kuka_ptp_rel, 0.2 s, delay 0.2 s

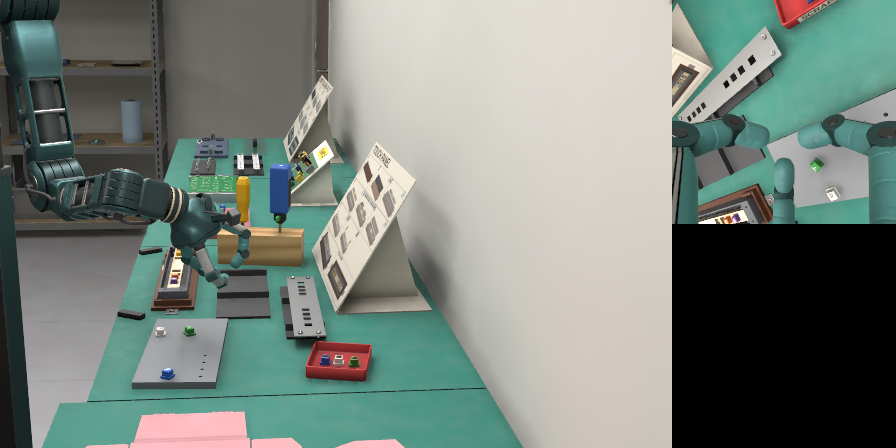R joints 32 8 97 68 -86 108, 489 -53 136, 33 37 -87, -59 -64 -50, 28, tips 0 -23 136, 19 11 137, -19 11 136. Torso joints 765. Base. Camera 1130 -1434 638, -30 92 -26, 95 31 1

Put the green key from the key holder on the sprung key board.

PTP_REL {A1 3.39, A2 -5.66, A3 2.37, A4 0.87, A5 -1.78, A6 -4.65}
GRIP(27.9)
